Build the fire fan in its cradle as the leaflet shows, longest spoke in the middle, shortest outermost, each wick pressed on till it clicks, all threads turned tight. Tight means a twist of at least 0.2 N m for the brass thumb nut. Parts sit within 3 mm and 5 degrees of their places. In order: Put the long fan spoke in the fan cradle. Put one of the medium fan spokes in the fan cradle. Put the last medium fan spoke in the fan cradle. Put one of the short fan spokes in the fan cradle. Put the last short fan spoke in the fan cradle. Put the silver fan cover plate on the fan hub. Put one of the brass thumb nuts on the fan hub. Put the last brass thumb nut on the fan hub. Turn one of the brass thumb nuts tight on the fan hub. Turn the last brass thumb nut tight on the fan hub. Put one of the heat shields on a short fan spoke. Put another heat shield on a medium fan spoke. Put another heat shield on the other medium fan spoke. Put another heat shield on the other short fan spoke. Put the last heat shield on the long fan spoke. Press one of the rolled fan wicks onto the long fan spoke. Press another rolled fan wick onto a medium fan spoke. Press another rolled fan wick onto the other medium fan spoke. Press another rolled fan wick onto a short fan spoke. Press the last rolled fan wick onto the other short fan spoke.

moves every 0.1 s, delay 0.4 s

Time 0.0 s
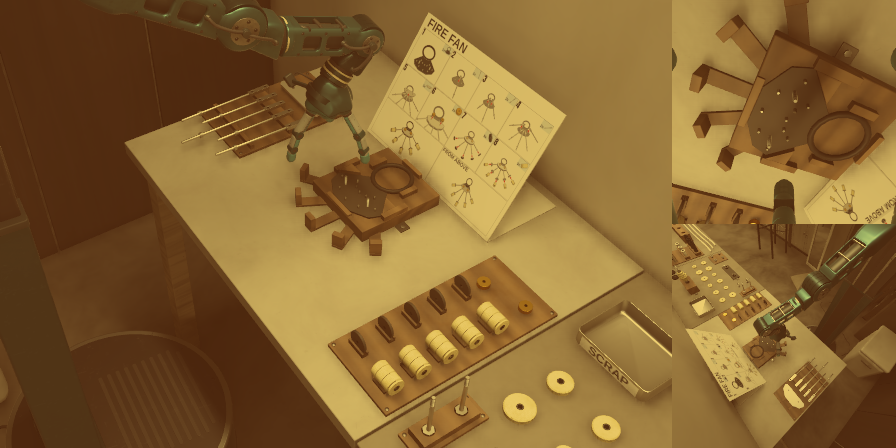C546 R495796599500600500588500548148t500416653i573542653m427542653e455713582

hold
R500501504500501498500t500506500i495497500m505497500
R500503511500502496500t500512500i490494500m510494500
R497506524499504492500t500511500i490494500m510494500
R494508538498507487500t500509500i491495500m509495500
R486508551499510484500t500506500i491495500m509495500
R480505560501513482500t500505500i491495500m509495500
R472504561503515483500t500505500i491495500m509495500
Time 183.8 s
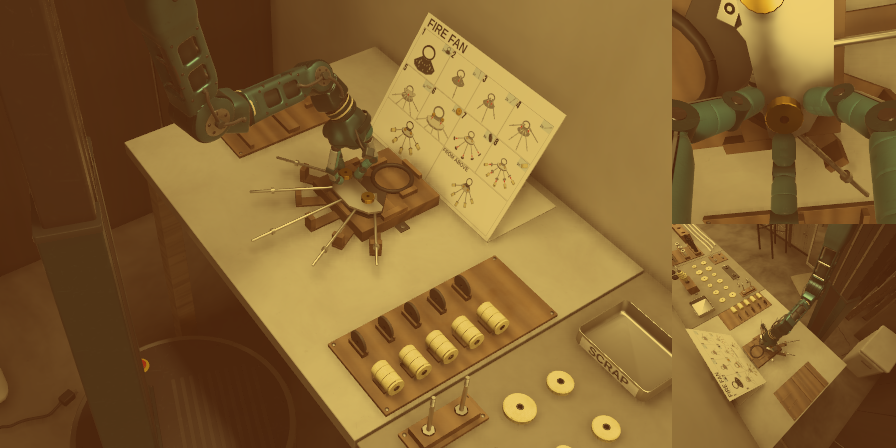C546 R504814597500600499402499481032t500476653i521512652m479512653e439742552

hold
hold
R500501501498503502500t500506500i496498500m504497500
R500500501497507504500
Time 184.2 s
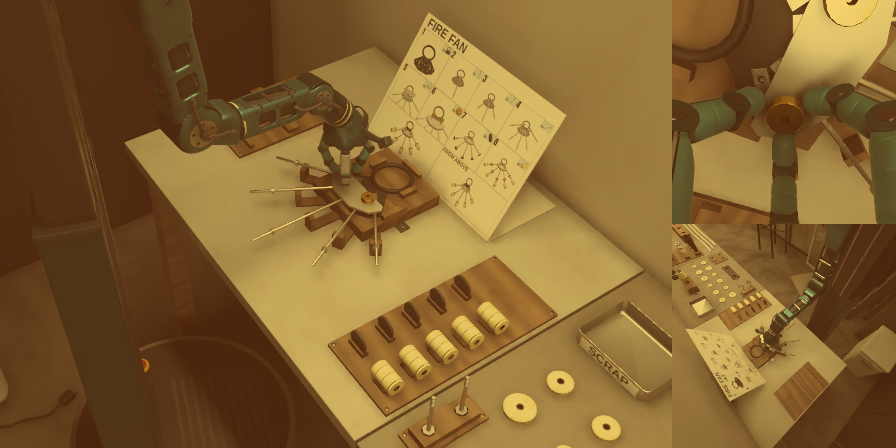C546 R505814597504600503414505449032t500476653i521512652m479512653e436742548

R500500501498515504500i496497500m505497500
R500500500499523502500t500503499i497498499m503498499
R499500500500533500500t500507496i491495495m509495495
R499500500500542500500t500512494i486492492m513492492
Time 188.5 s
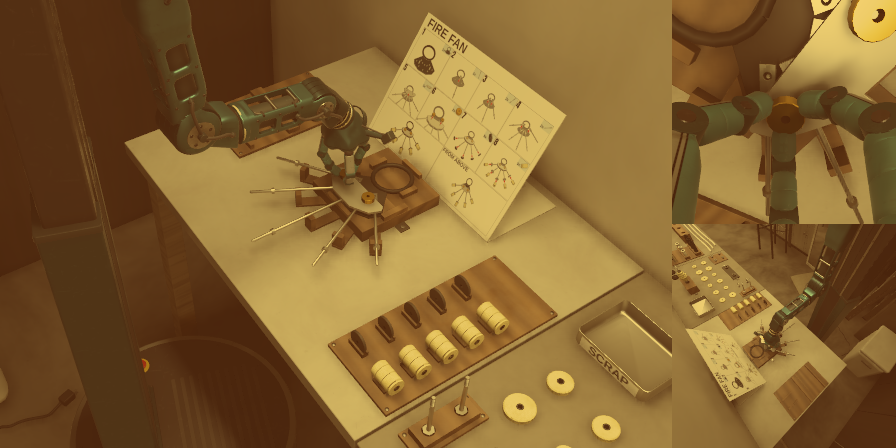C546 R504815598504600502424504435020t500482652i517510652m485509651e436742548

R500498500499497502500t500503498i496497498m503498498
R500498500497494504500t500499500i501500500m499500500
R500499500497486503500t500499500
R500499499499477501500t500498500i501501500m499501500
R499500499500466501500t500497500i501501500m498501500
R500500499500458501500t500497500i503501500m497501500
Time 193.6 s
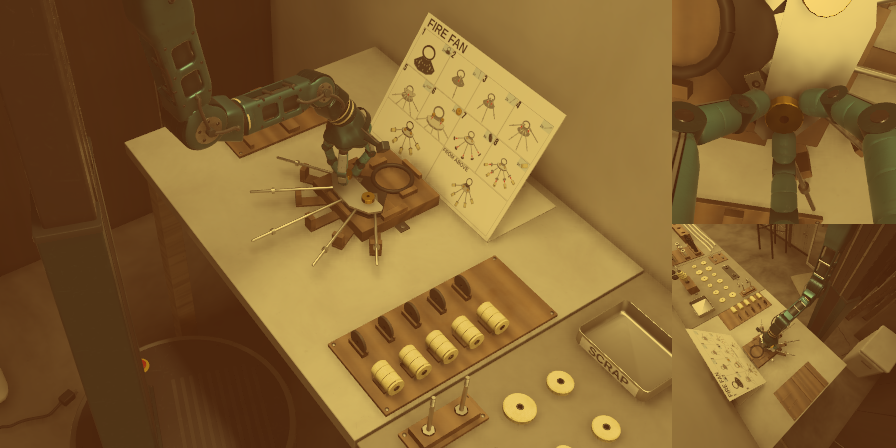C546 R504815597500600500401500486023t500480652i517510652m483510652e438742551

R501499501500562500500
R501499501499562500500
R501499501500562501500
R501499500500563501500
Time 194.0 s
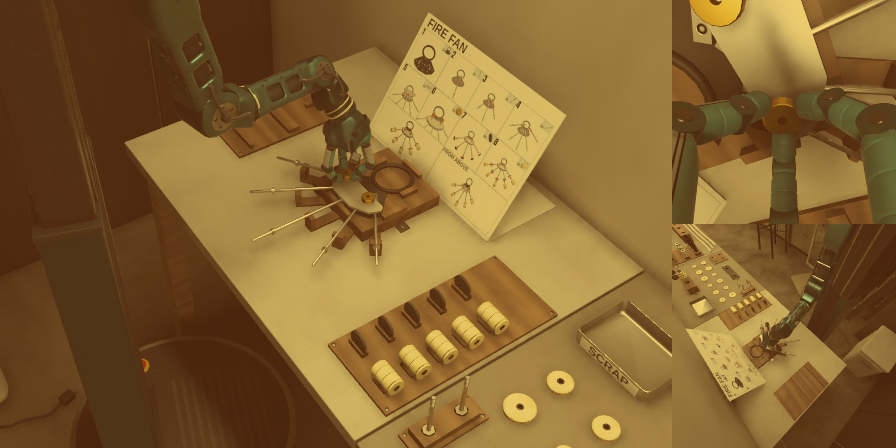C546 R504815597500600501423499563020t500481652i515509651m484509651e445740560

R501499500500563501500
R500499500500563501500
R500499500501563501500
R500499500501563501500
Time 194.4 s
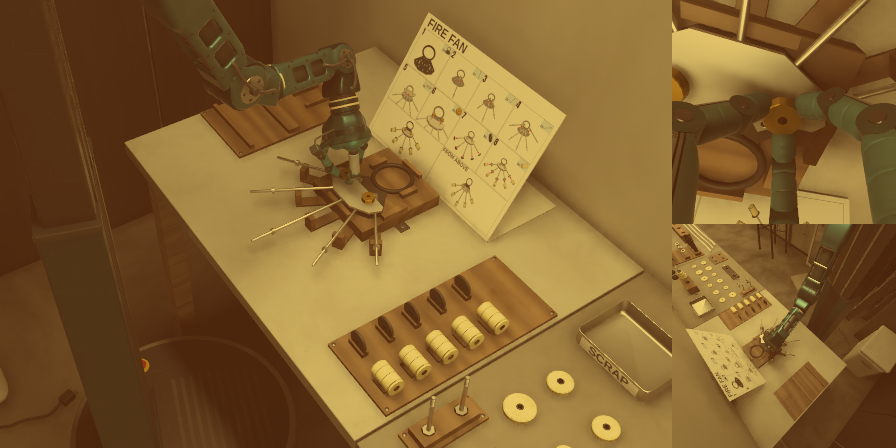C546 R505815598501600500500500600020t500481652i515509651m484509651e458733571

R500499500501562501500
R500499500501562501500
R500499500501562501500
R499499500501563500500
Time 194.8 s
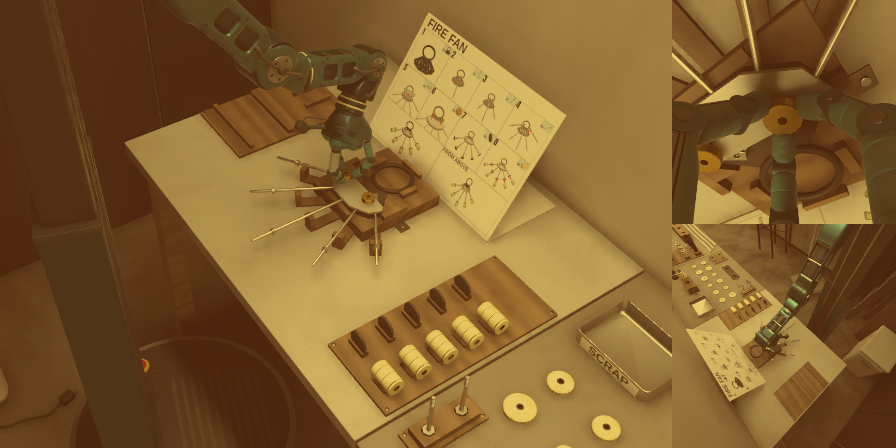C546 R505815598501600500577499563020t500481652i515509651m484509651e469727575

R499499500501562500500
R499499500501562500500i485491491m515490491
R499499500501562500500m515490491
R499499500501562500500m515490490
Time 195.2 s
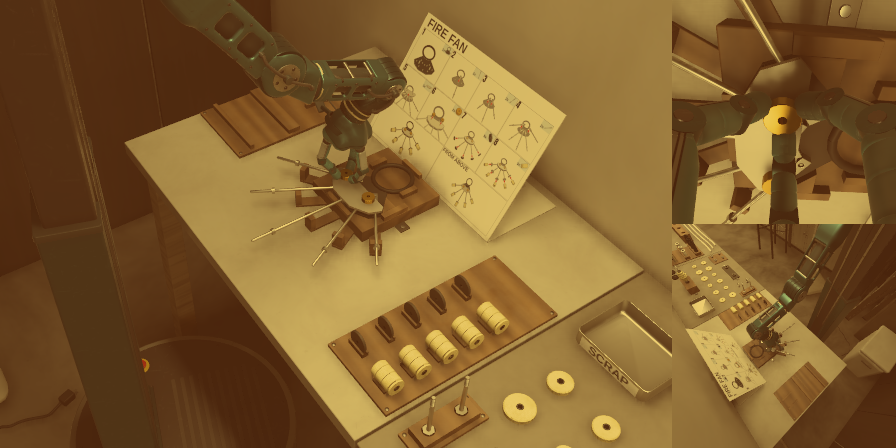C546 R505815598500600499600500492020t500481652i515509651m484509651e470730567

R499499500501562499500m515489490
R500499500500562499500m515489490
R500499501500562499500m515489491
R500499501500558499500m515489491
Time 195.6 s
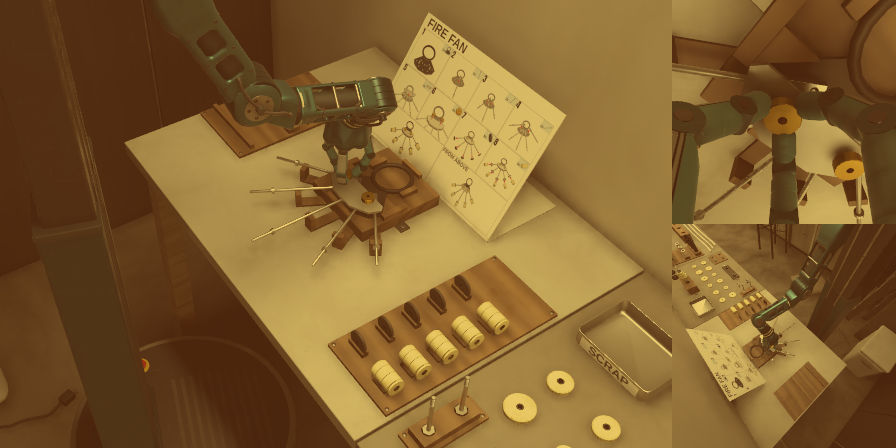C546 R505815597499600500557500418020t500481652i515509651m484509651e458737557

R500499501500553499500m515489491
R500499501501547498500m515489491
R500499500503541496500m515489491
R500499501503529495500m515489491
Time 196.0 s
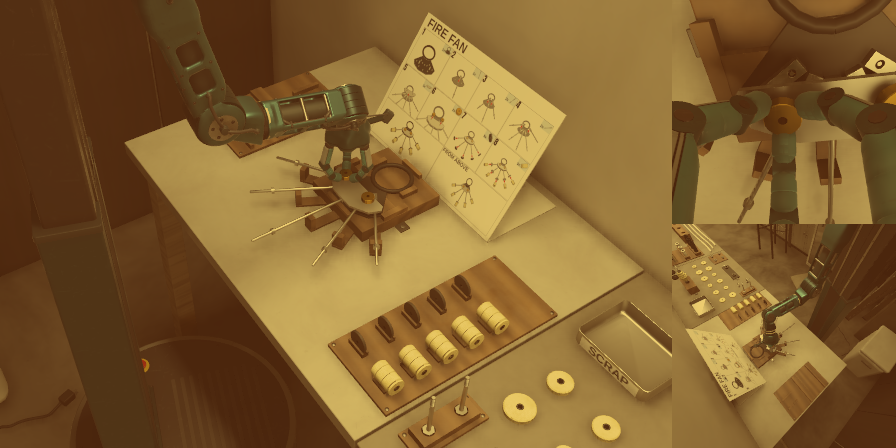C546 R504815597499600500466500406020t500481652i515509651m484509651e443741551

Rm515489491
R501499501500503498500m514489491
Rt500514493i485490491m514489491
Rm514489491
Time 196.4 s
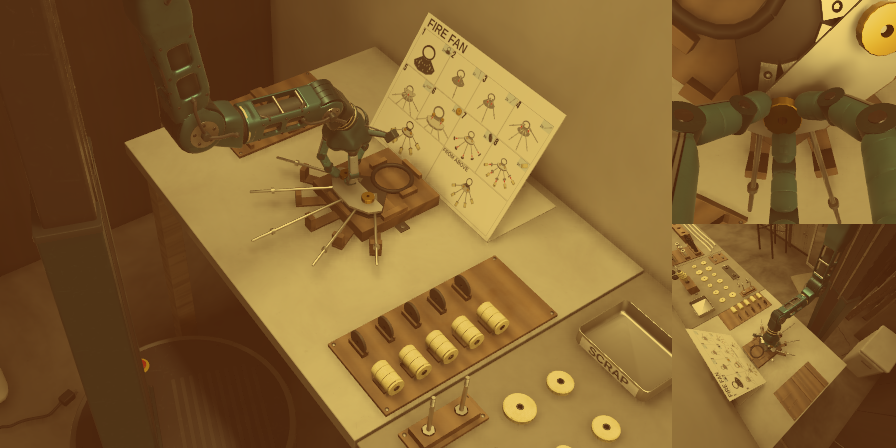C546 R504815597502600503426504433020t500481652i515509651m484509651e436742548

R501499501499498500500t500507497i492495496m507494496
R501498501497496502500t500499500i499500500m501500500
R502499501497490503500i501500500m499500500
R501499501497481502500t500499500i501501500m499501500
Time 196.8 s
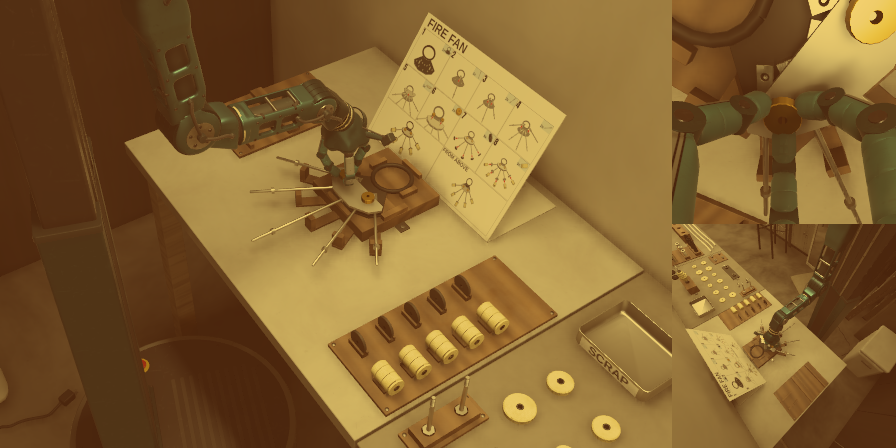C546 R504815597503600503424505435020t500481652i515509651m484509651e436742548

R501500500498471500500t500498500i501501500m498501500
R501500500499461500500t500497500i501500499
R501500500500452500500m498501500
R501500500501444500500i501501500
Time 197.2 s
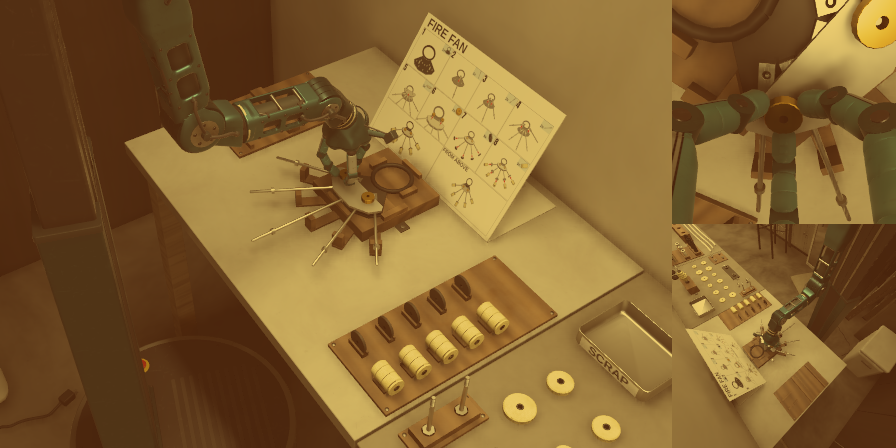C546 R504815597500600501434500425024t500479652i518510652m483510651e438742550

R501500500501440500500i502501500m498501500
R501500500500438500500i502501501m498501501
R501500500500437500500t500499501i502501501
R500500500499437501500
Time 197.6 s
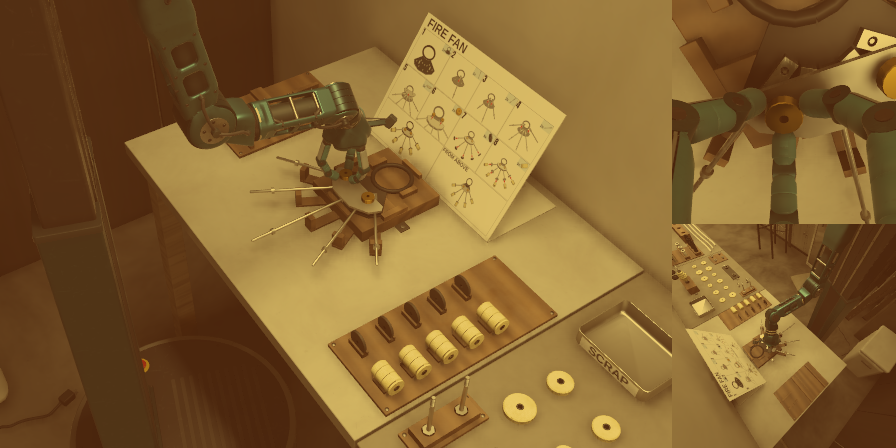C546 R504815597501600500503500400028t500477652i519511652m481511651e445741552

R500500500499438501500t500499500
R500499500499438501500m499500500
R500499500499437500500
R500499500499437500500
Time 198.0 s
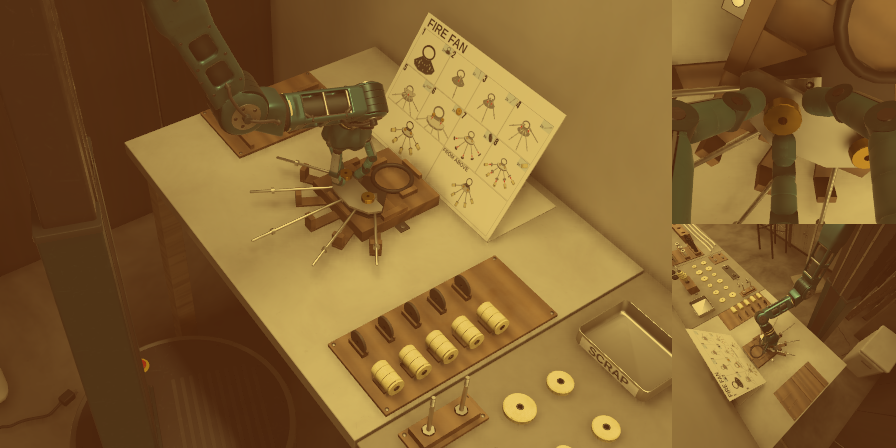C546 R505815598501600501579500439032t500476653i521512653m479512652e460736558

R499500499498438500500
R500500500499438500500
R500500500499437499500
R500500500499437499500
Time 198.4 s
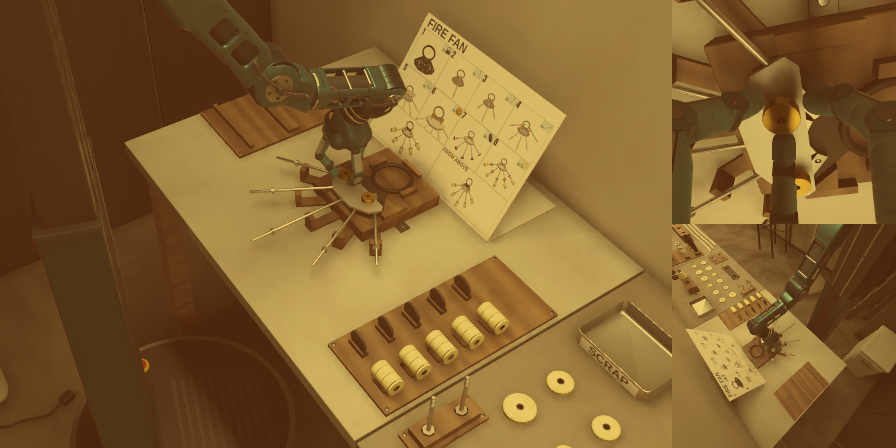C546 R505815598500600502599499511032t500475652i521512653m479512652e470729568

R500500500499437499500
R500500500499438499500
R500500500500438499500
R499500499500438499500
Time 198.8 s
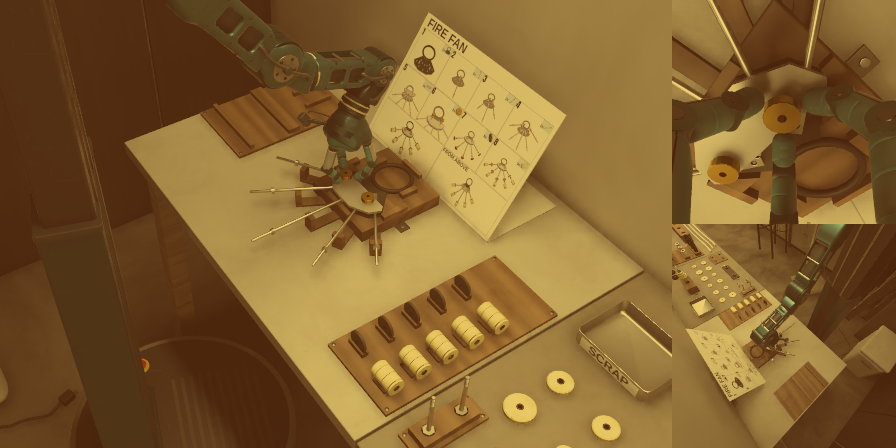C546 R505815598500600501554499584032t500475652i521512653m479512652e468728575

R499500499500438499500
R500500500500438499500
R500500500500437499500
R500500500501437499500
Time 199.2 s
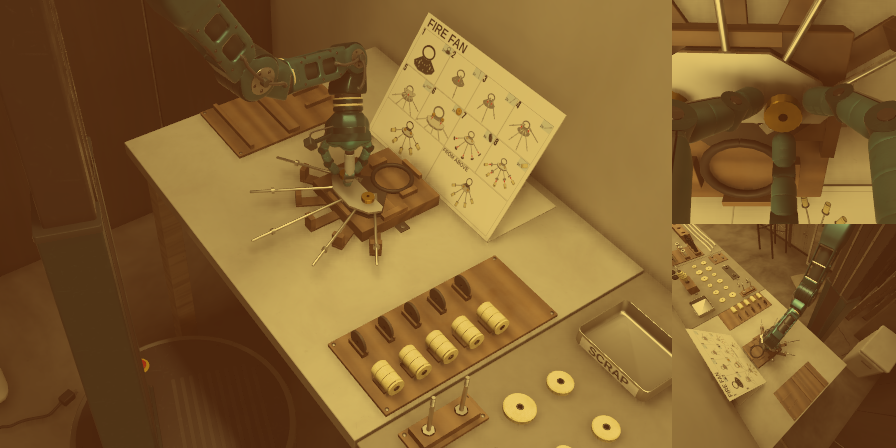C546 R505815598499600501470499595032t500475652i521512653m479512652e456735570

R500500500501441499500
R500500500501446499500
R500500500502451499500
R500500500502457497500
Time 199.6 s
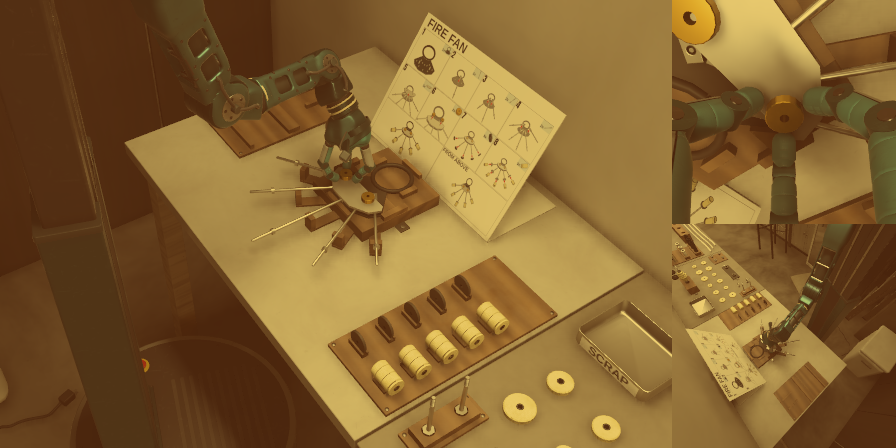C546 R504815597499600499404499527032t500475652i521512653m479512652e444740559

R500500500503463496500
R500500499502477497500
R501500499501491498500
hold
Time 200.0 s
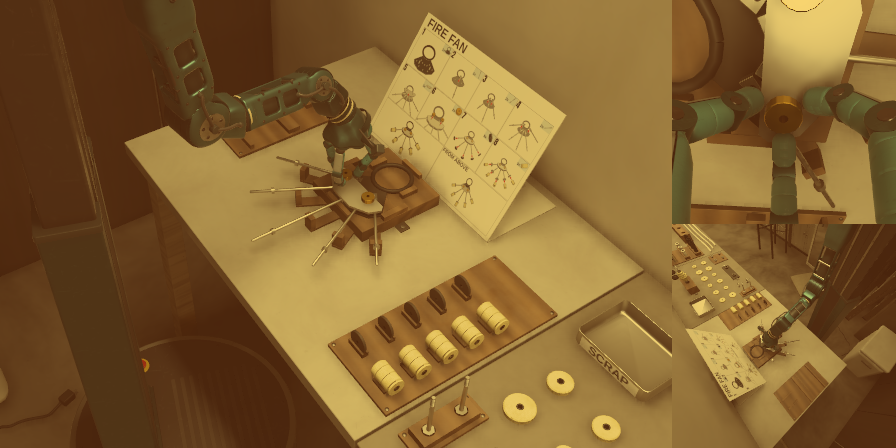C546 R504815598500600500405500468032t500475652i521512653m479512652e438742551

hold
R499500500499503502500t500502500i498499500m502499500
R499500501498507504500t500504500i495497500m504498500
R500500501499514503500t500504500
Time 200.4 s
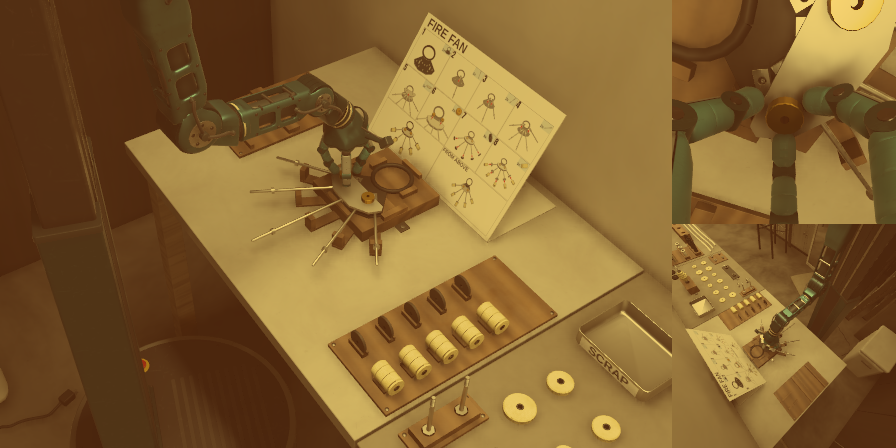C546 R505814597503600502414504449032t500475652i521512653m479512652e436742549

R500500500500523501500t500504500m504498500
R499500500500533501500t500501499i497498498m502499499
R500500501500542501500t500506497i491495495m508496496
R500500501499552500500t500511494i485491491m514492492
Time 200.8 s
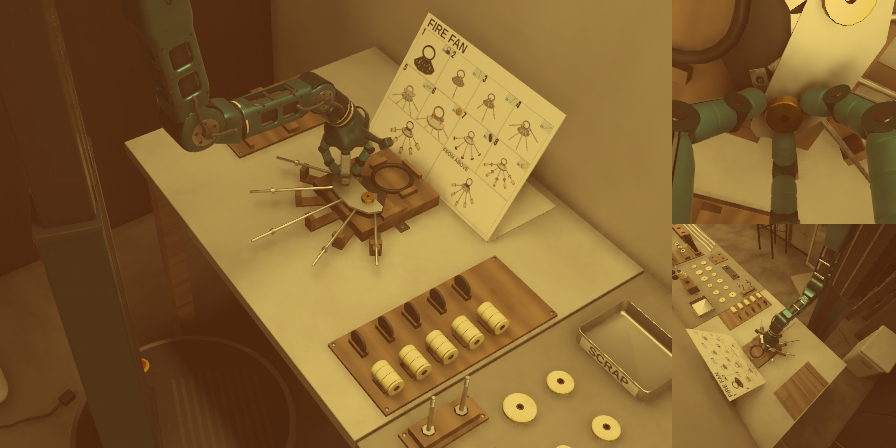C546 R504815598500600500409500458026t500479652i518510653m481511652e438742550

R500500501499559500500t500514493i482489489m516491490
R501500501499562500500t500513494i483490490m515491491
R501499501499563500500
R501499501499563500500
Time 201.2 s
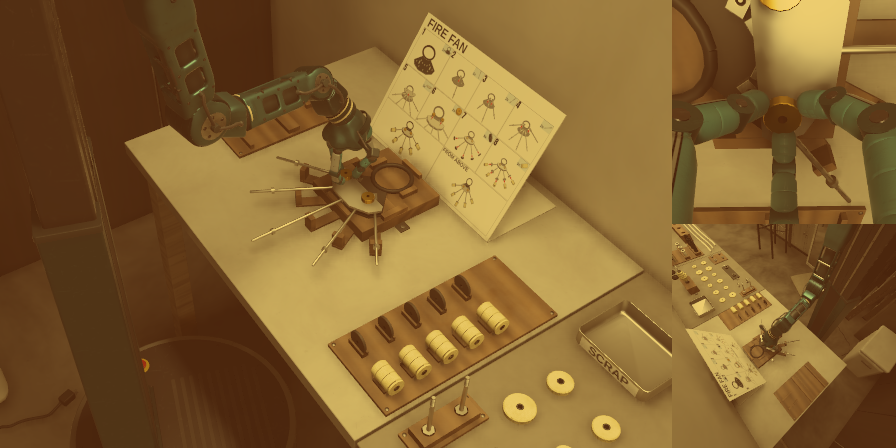C546 R504815597499600501401499513021t500480651i516509652m484509651e441741555

R501499500500562501500
R501499500500562501500
R501499500500563501500
R501499500500563501500
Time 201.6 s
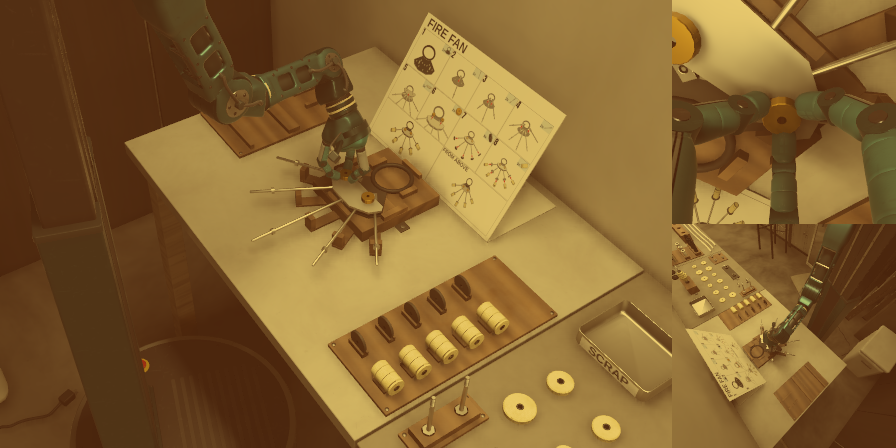C546 R504815598501600501457499590020t500480651i515509651m485509651e451737567

R500499499500563502500
R500499499500563502500
R500499499501563502500
R499499499501563501500
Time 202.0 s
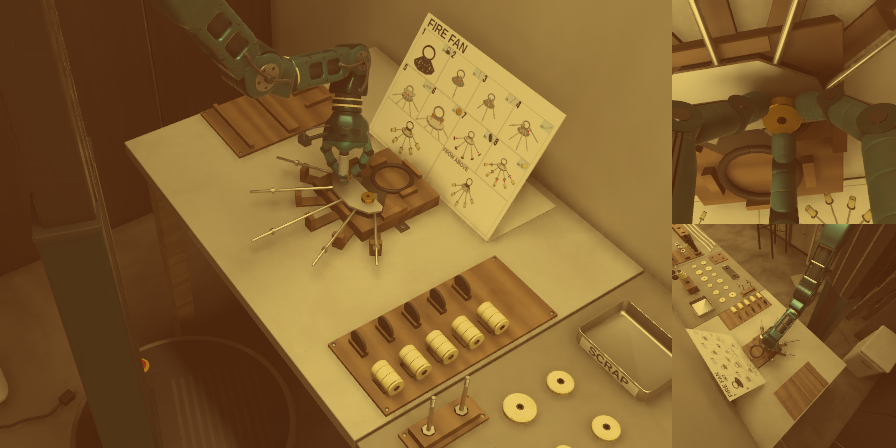C546 R505815598501600500542499591020t500480651i515509651m485509651e464730574

R499499500501563501500
R499499500501563501500
R499499500501563501500
R499499500501562500500i485490491m514491492
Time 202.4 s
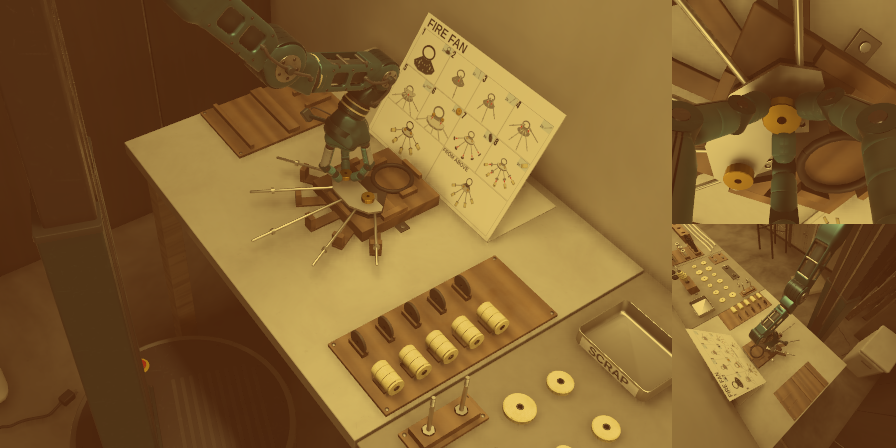C546 R505815598501600499597499525020t500480651i515509651m485509651e471727572

R499499501501562500500
R499499501502563499500
R499499501502563499500
R499499501501563499500
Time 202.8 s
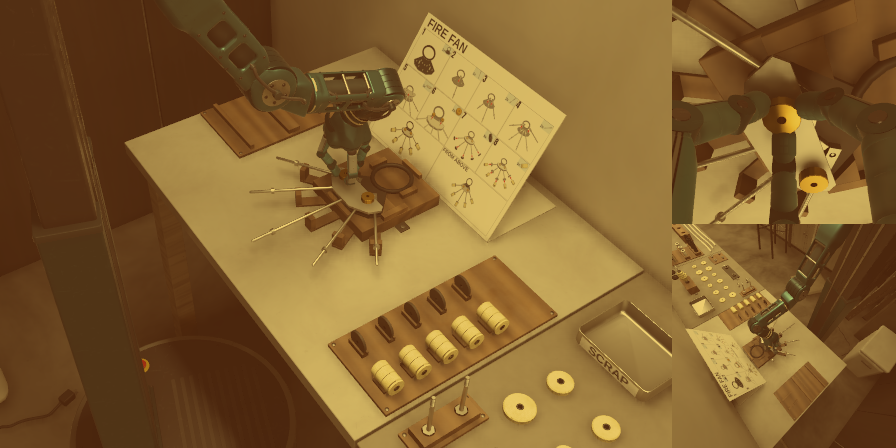C546 R505815597500600499581499441020t500480651i515509651m485509651e465733562

R499499501501562500500i485490491m514491492
R499499502501558499500i485490491m514490492
R500499502501553499500t500513494i485490491m514490492
R500499502502548498500i485490491m514490492
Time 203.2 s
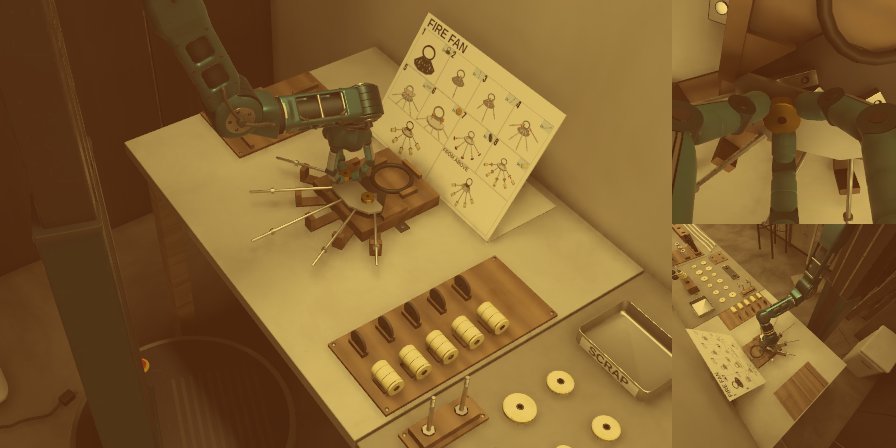C546 R504815597499600499517499401020t500480651i515509651m485509651e450740554

R500499501503542496500i485490491m514490492
R500499502503529496500i485490491m514490492
R501499502502514497500i485490491m513490492
Ri485490491m513490492
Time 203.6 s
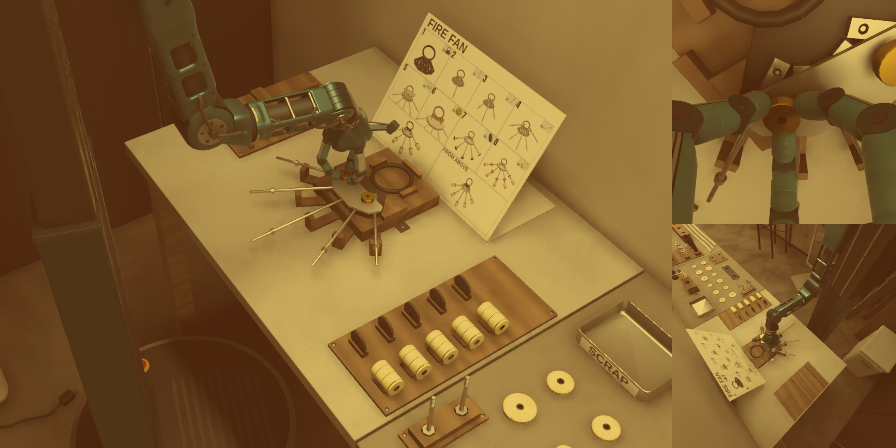C546 R504815597499600500444500417020t500481651i515509651m485509651e440742550

Ri485490491m513490492
Ri485490491m513490492
R501499502499498501500t500507497i492495496m507495496
R501499502498496502500t500499500i499500500m501500500
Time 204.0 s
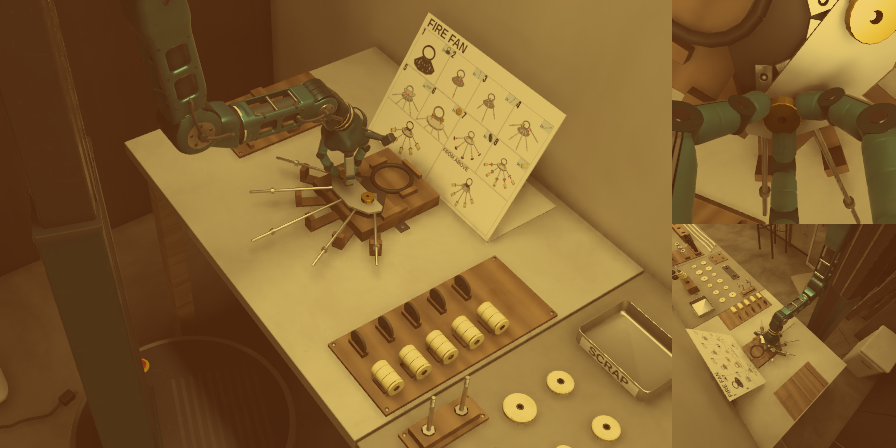C546 R504815597503600502424504435020t500481651i515509651m485509651e436742548

R502499502498490502500i501500500m499500500
R501499502499481501500t500498500i501501500m499501500
R501499501500471501500t500498500m499501500
R501500500500462500500i500500499
R501500500501453500500
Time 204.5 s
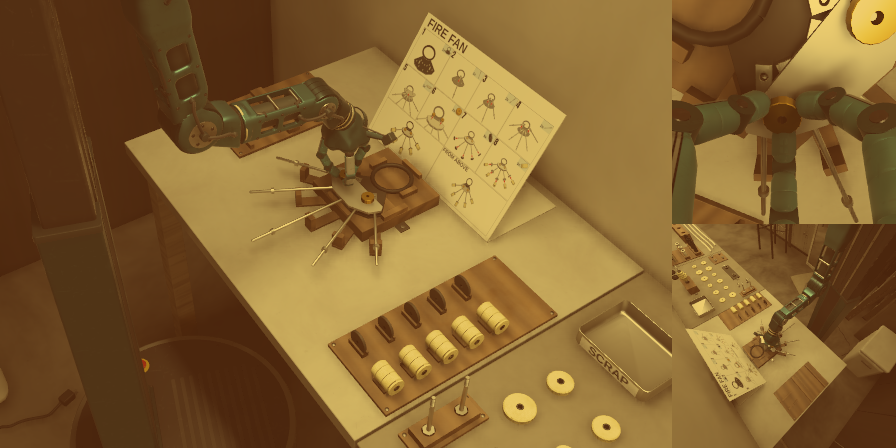C546 R504815597500600500428500430023t500479651i517510652m484509651e438742549

R500500500501444500500t500501500
R501499501501439500500
R501500501500438500500
R501500501500438501500
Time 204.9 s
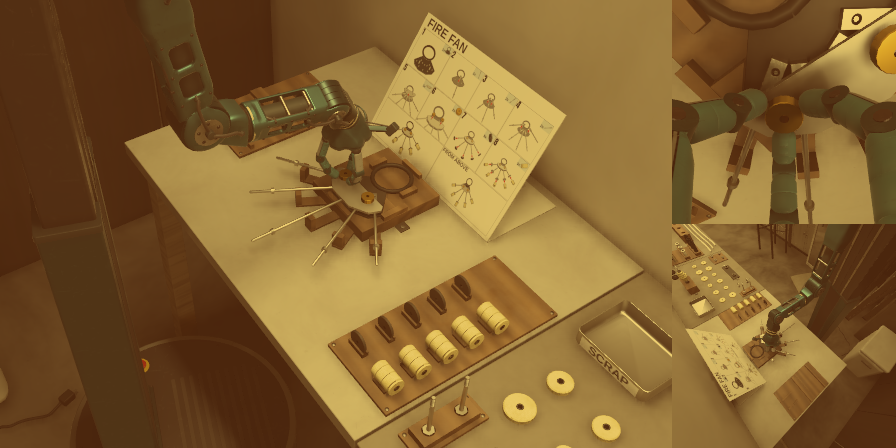C546 R504815597500600500471500404026t500477651i518510652m482510651e442741551

R501500500500438501500
R501499500500437500500
R500499500499437500500m501500499
R500499500499438500500
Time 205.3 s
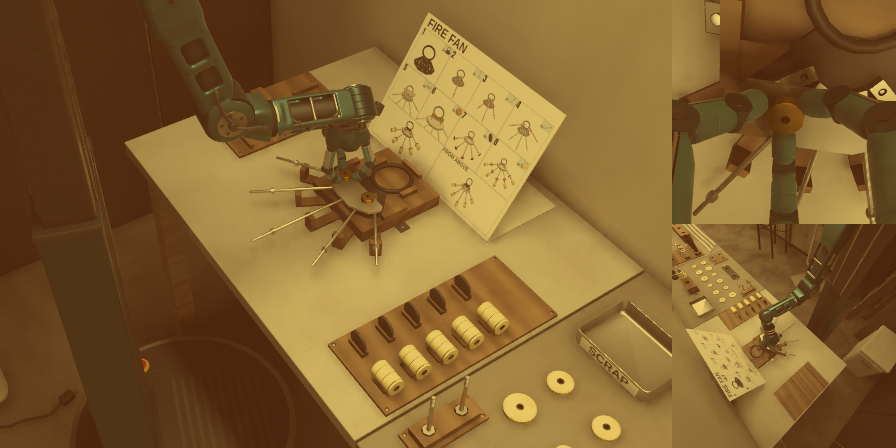C546 R504815597501600501555500416026t500478651i518511651m482511651e456738556

R500499500499438500500
R500500500498437500500m501499499
R500500500498437500500
R500499500499437499500
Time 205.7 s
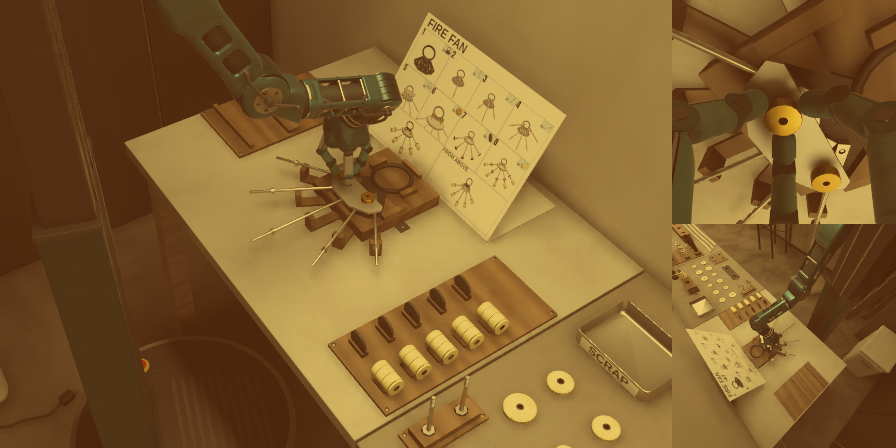C546 R504815598501600501598500478026t500478651i518511651m481511651e469730566

R500499499499437499500
R500500499499438499500
R501500499499438499500
R501500500500437498500
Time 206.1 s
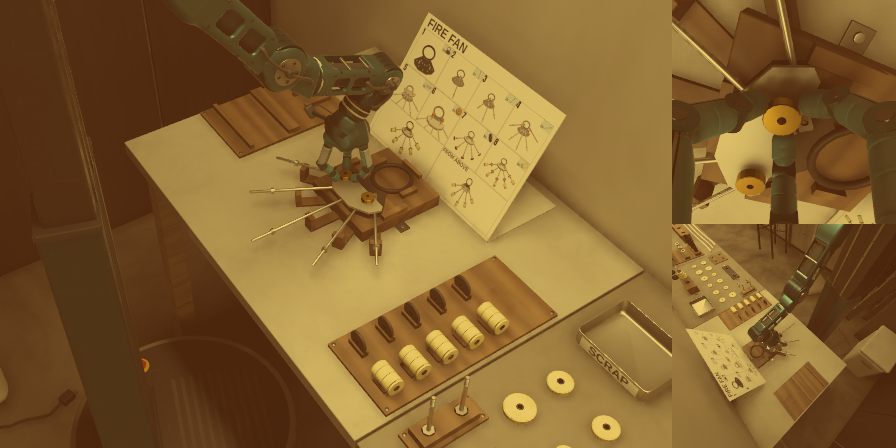C546 R504815598499600502572499570026t500478652i518511651m482510651e470727574

R500500500500437498500
R500500500500437498500m499500501
R500500500500438499500
R500501499500438499500
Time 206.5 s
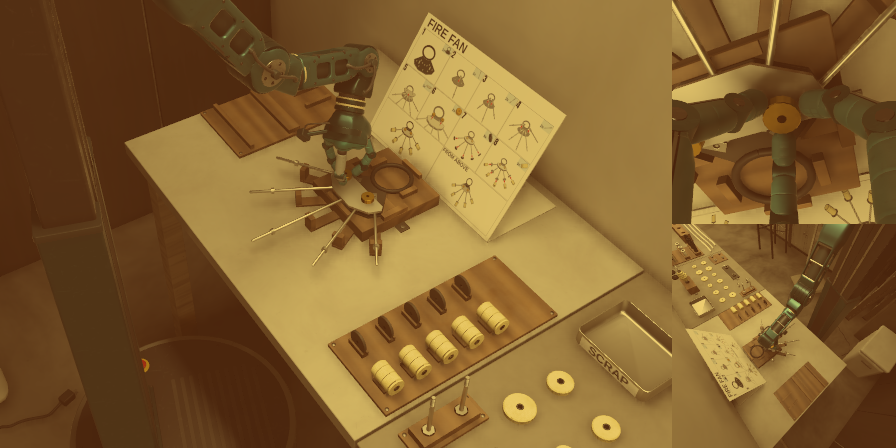C546 R504815598499600501492499600026t500478652i518511651m482510650e459733572

R500500499500438499500
R500500499501440499500
R500500500501446499500i501501500
R500500500502451498500t500499500
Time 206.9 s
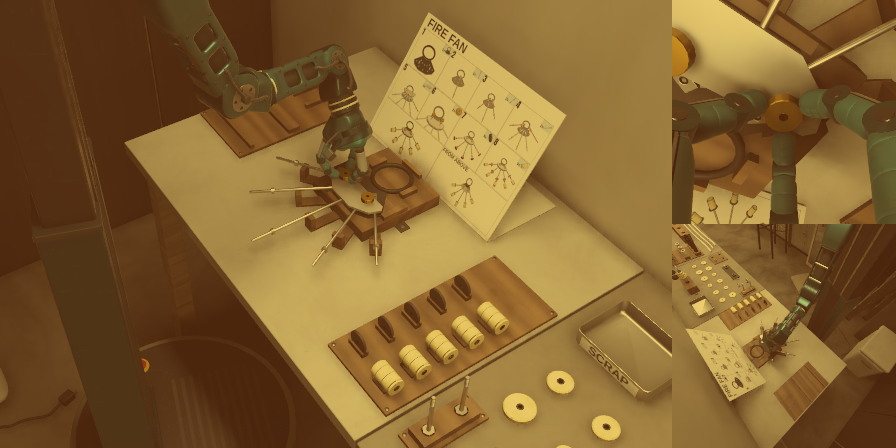C546 R504815598498600500418499557027t500478652i519511651m481511651e447739562

R500500500502457497500
R500500499503463495500
R501500499502477496500i501501500m499501500
R500500499501491498500i501501501
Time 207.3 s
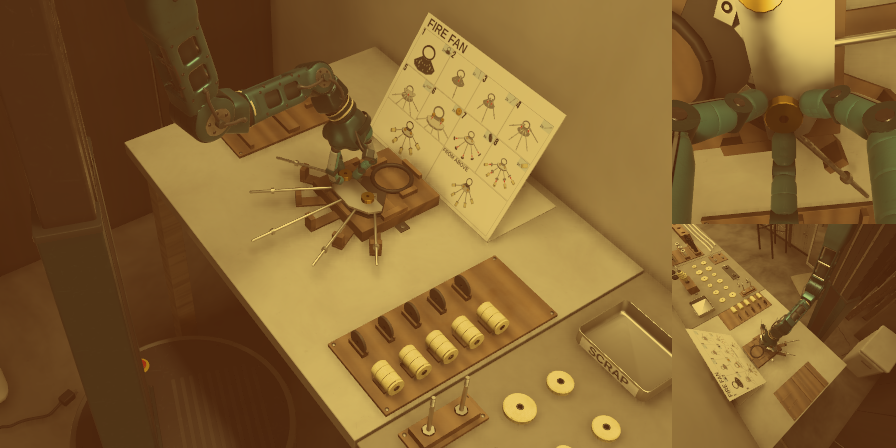C546 R504815598499600500402499482027t500478652i519511652m481511651e439742552

Rt500499501m498501501
Rt500498501m498501501
Rt500500501i499499500m500500501
R500501500499502502500t500505500i496498500m503498500
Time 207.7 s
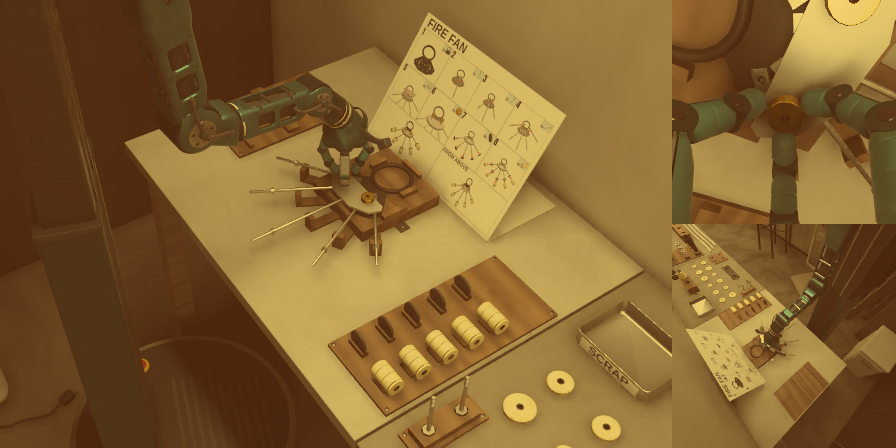C546 R504815598504600503414505449029t500477652i520512652m481511651e436742549

R500501499497506504500m504498500
R501500500497514503500t500505500i496498500m504498500
R501500500499522502500t500503498i496498498m504498498
R500500500500532500500t500508496i489494494m511494494
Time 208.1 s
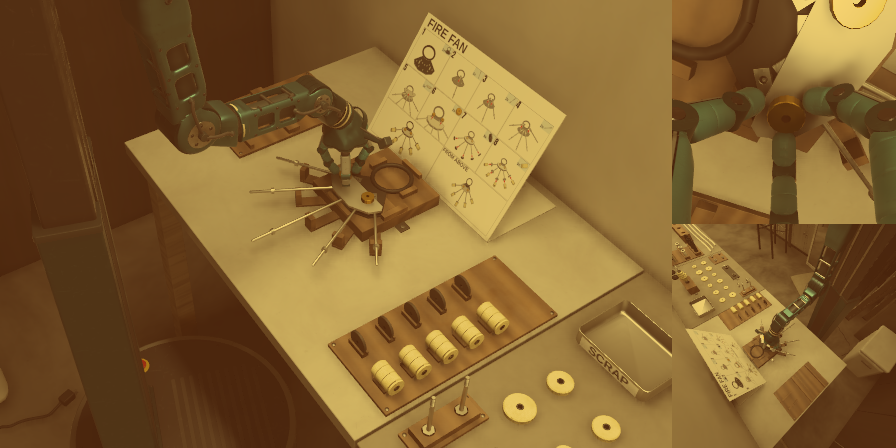C546 R504815598503600503413504450029t500477653i520511652m480511652e436742549

R499500500500541500500t500512494i485491491m515491491
R500499500500551500500t500513494i484491491m516491491
R500499500500558500500t500514493i483490490m516491491
R500499501499562500500t500513494
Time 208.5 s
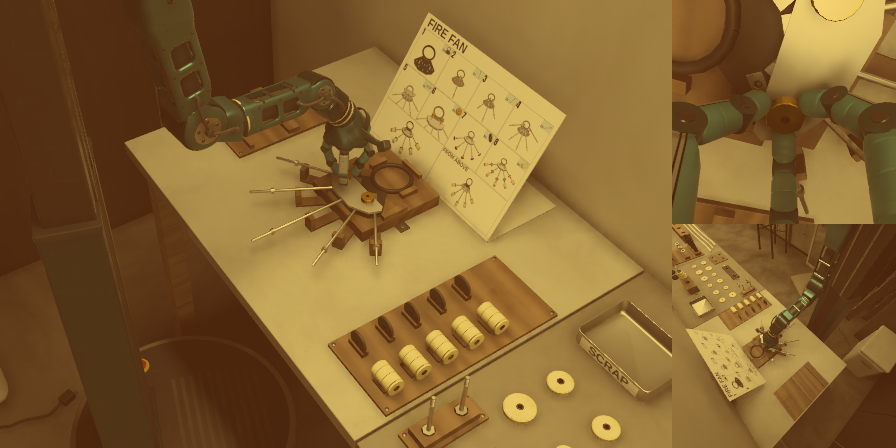C546 R504815597499600500404500471023t500481652i517510652m483510652e438742551

R500499501499563500500
R500499501500562500500
R500499501500562500500
R500499501500562501500
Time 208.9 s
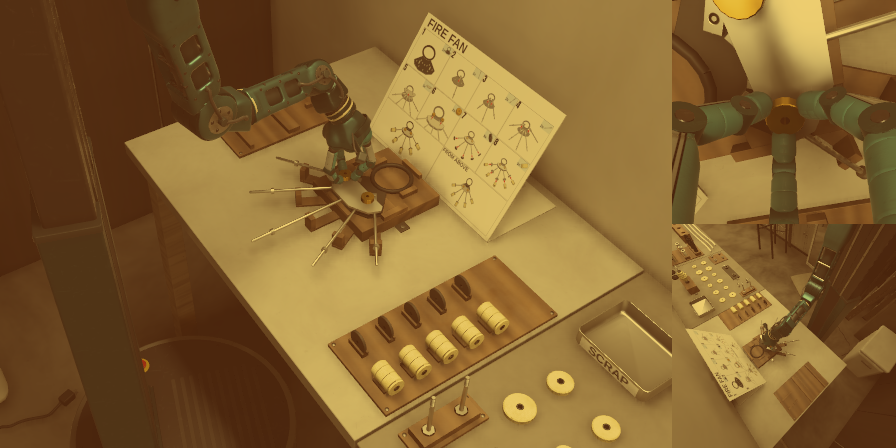C546 R504815597500600500415500553020t500482651i516509651m484509651e445740560

R500499501500563501500
R500499501501563501500
R500499501501562501500
R501499501501562501500
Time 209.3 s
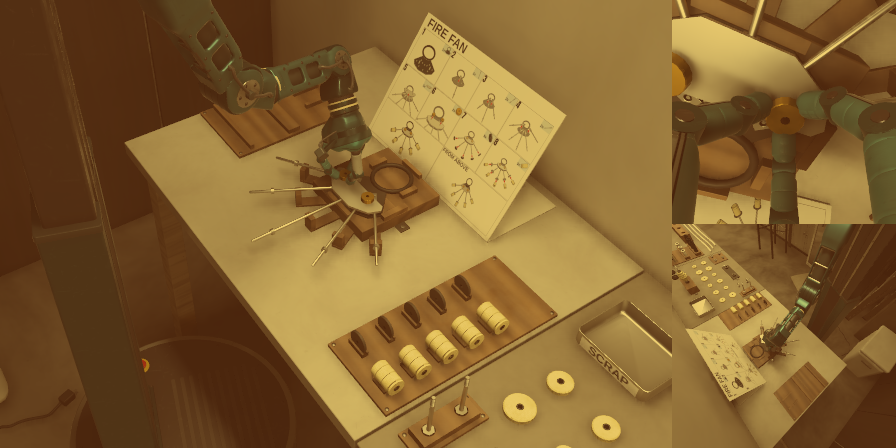C546 R504815597501600500475500597020t500482651i516509651m484509651e458733572

R501499502501563500500
R501499501501563500500
R500499501501563500500
R500499501501563500500
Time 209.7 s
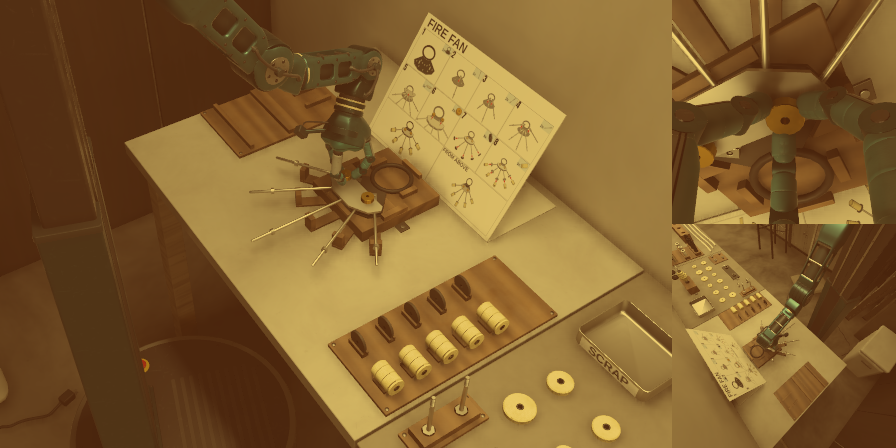C546 R504815597500600500568500574020t500482651i516509651m484509651e470727575

R501499501501562500500
R501499500501562500500
R501499500501562500500
R500499500501562499500
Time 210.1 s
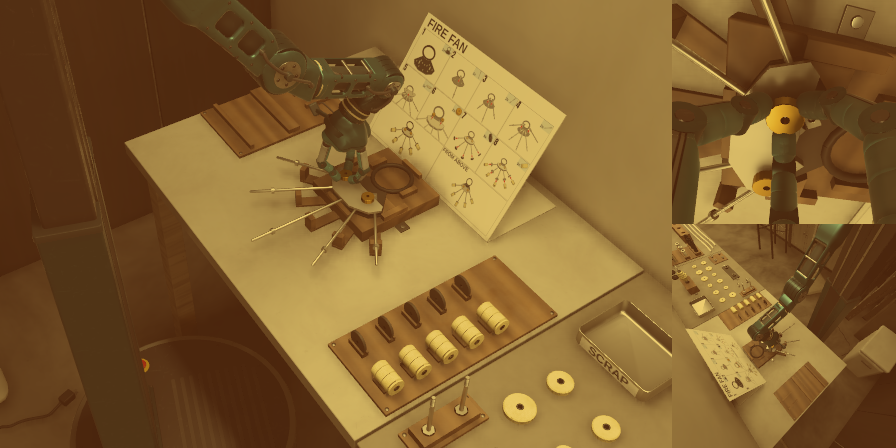C546 R504815597500600499600500505020t500482651i516509651m484509651e470730567

R500499500500562499500
R500499500500562500500
R500499500500561500500
R499499500500557499500
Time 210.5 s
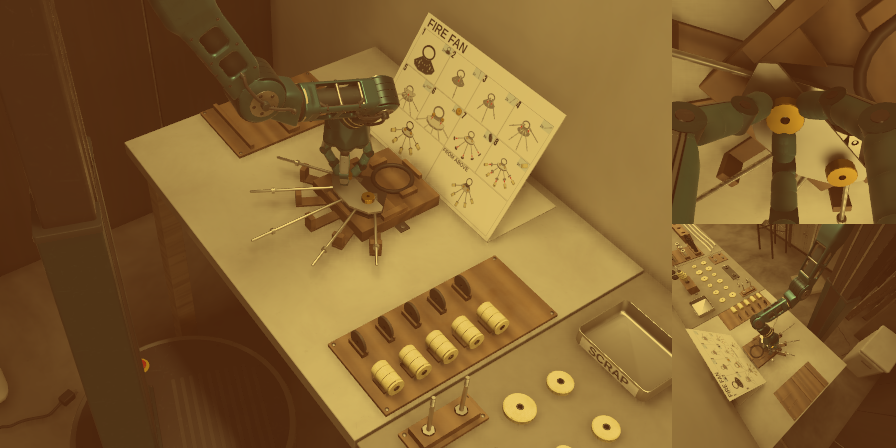C546 R504815597500600500567500426020t500482651i516509651m484509651e458737557

R499499500500552499500
R499499499501547498500
R499499499502541497500
R499499500503531497500
